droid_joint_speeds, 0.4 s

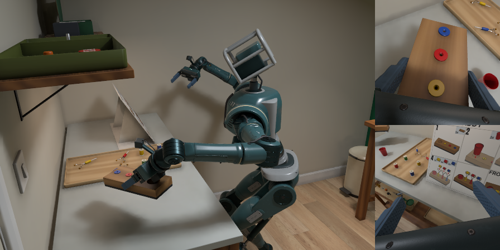R joints 65 79 -33 106 -51 66 -42, 448 -268 1108, 43 80 -42, 90 -40 16, 110. L joints 71 109 -63 84 -49 62 -47, 389 612 1001, 73 -24 -64, -31 -95 1, 90. Torso joints 274. Base. Camera -3 1464 1536, 22 -91 -36, -97 -22 -4

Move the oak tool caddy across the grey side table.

[0.00, 0.00, 0.00, 0.00, 0.00, 0.00, 0.00, 0.00, -0.07, -0.13, -0.24, 0.08, 0.00, -0.38, -0.06, 0.27, 0.000, 0.000, 0.000, 0.000]
